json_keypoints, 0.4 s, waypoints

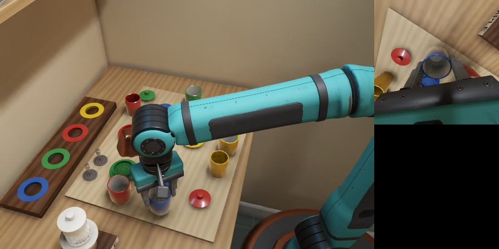R 445 306 85, 0 0 -100, 50 87 0, 57. Camera 125 653 768, 41 -60 -69, -83 -56 0
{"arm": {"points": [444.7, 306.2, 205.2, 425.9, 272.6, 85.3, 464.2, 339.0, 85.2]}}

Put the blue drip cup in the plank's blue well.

{"arm": {"points": [500.4, 332.1, 275.2, 482.6, 300.6, 155.4, 518.0, 362.2, 155.0]}}
